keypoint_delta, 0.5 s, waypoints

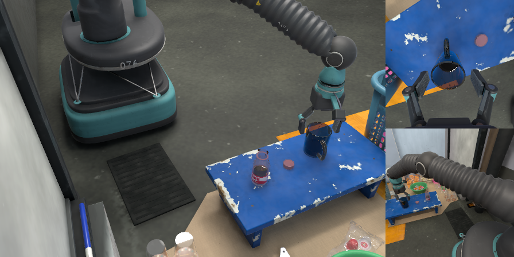R 331 615 730, 0 100 -1, -100 0 -1, 83. Camera 836, -2 63 77, 100 3 0

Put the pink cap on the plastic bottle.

R428493454501500502501501502
